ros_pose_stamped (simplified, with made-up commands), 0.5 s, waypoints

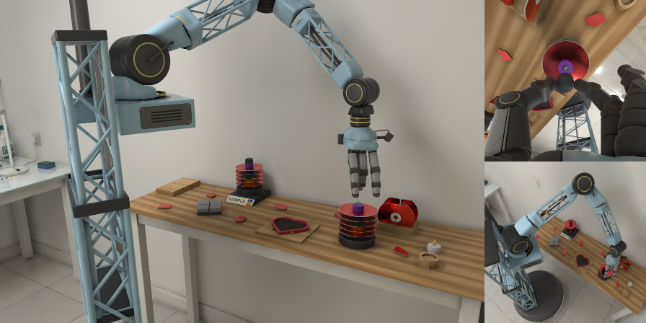R 655 -235 1007, 0 0 -100, -46 -89 0, 28, tips 0 -27 175, 30 94 176, 0 25 178, -30 95 177. Camera -195 -1181 1403, 42 87 -25, 90 -44 -3
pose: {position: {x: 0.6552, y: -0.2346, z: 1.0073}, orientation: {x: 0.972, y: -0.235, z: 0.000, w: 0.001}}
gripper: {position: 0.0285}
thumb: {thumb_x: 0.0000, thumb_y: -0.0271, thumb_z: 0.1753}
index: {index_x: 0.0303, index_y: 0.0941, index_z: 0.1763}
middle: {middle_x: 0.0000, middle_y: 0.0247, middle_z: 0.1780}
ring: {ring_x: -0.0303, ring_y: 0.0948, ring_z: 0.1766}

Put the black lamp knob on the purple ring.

pose: {position: {x: 0.6559, y: -0.2359, z: 0.9965}, orientation: {x: 0.972, y: -0.236, z: 0.000, w: 0.001}}
gripper: {position: 0.0140}
thumb: {thumb_x: 0.0000, thumb_y: -0.0207, thumb_z: 0.1731}
index: {index_x: 0.0303, index_y: 0.0942, index_z: 0.1767}
middle: {middle_x: 0.0000, middle_y: 0.0129, middle_z: 0.1748}
ring: {ring_x: -0.0303, ring_y: 0.0947, ring_z: 0.1767}
